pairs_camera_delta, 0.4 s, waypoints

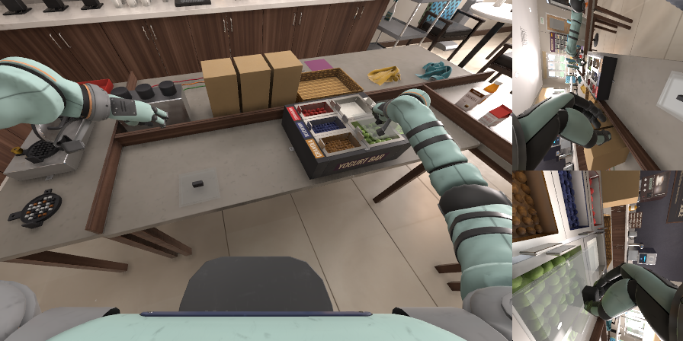R 491 -198 667, 60 28 75, -30 -79 54, 12, tips 13 27 104, 18 51 105, 3 51 106. L -260 -122 439, -12 -1 99, -98 17 -11, 14, tips 13 -26 105, 20 -53 105, 5 -53 105. Base. Head 0 50. Camera 606, 0 -56 -83

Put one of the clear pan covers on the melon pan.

R: position x=-1 y=+12 z=+20 rotation rx=-0.3 ry=+0.8 rz=+0.3 grip=-12 thumb thumb_x=-1 thumb_y=+8 thumb_z=-2 index index_x=+0 index_y=-5 index_z=-1 middle middle_x=+0 middle_y=-3 middle_z=-2 | L: position x=+0 y=+0 z=+0 grip=+1 thumb thumb_x=+0 thumb_y=+0 thumb_z=+0 index index_x=+0 index_y=+0 index_z=+0 middle middle_x=+0 middle_y=+0 middle_z=+0 | base forward=+0 left=+0 turn_left=+0.0 | head pan=-0.1 tilt=-0.1
